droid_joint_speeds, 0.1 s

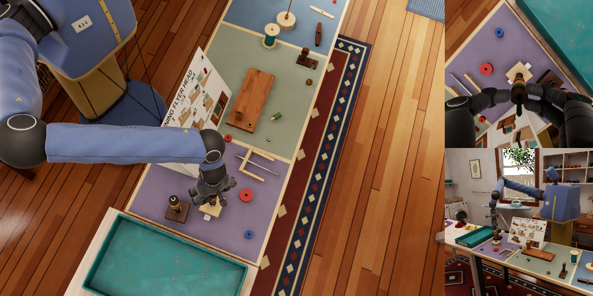R joints 117 28 -125 88 -69 24 -93, 870 -205 192, 1 0 -100, -49 -87 0, 21, tips 0 -24 158, 15 19 160, -15 20 160. Torso joints 645. Base. Camera 1058 -457 1430, -20 30 -93, 78 62 3

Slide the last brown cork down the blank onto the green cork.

[0.00, 0.00, 0.00, 0.00, 0.00, 0.00, 0.00, 0.96, 0.000, 0.000, 0.000, 0.000, 0.000, 0.000, 0.000, 0.000, 0.000, 0.000, 0.000, 0.000, 0.00]
